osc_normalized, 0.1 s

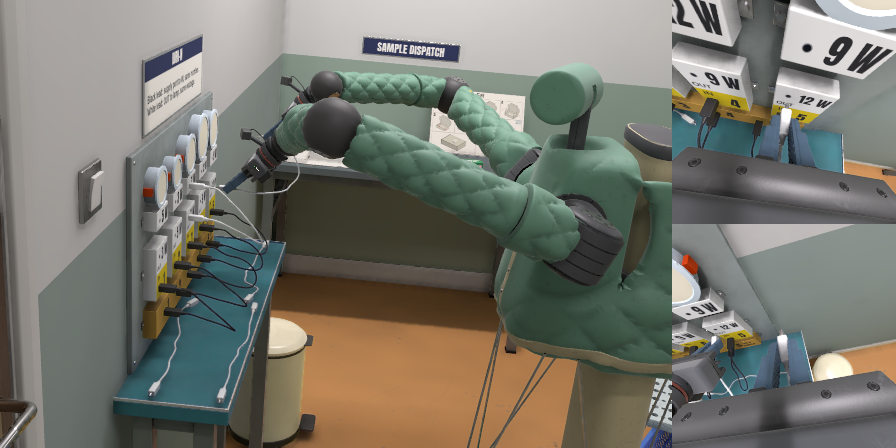R 788 -412 1084, 71 0 -71, -1 -100 0, 12. L 864 -235 978, 73 0 -69, 0 -100 0, 12. Base. Camera 524 1734 1591, 3 -94 -33, -100 -6 8

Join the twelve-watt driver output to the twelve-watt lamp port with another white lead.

[0.000, 0.000, 0.000, 0.000, 0.000, 0.000, 0.99, 0.031, 0.001, 0.000, 0.000, 0.000, 0.000, 1.00, 0.000, 0.000, 0.000]
